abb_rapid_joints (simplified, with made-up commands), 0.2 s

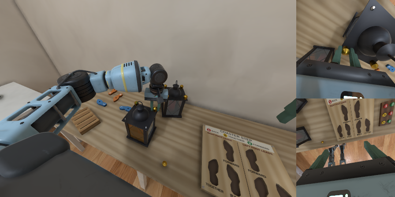R joints -3 141 39 105 134 -81 40, 437 -268 405, 0 0 -100, 0 -100 0, 110. L joints 108 30 -85 88 86 -93 74, 543 148 192, 0 0 -100, -28 96 0, 24. Torso joints 443. Base. Head 23 40. Camera 171 33 593, 70 30 -65, 39 -92 0
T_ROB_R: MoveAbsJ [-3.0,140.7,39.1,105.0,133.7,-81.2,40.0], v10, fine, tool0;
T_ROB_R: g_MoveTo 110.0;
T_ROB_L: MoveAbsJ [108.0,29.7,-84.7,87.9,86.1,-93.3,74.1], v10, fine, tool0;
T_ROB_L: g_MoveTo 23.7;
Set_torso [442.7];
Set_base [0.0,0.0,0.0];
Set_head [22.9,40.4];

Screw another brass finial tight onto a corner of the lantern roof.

T_ROB_R: MoveAbsJ [-3.1,140.7,39.0,104.9,133.7,-81.1,40.0], v10, fine, tool0;
T_ROB_L: MoveAbsJ [108.4,29.6,-85.7,87.6,86.7,-92.6,43.6], v20, fine, tool0;
T_ROB_L: g_MoveTo 0.0;
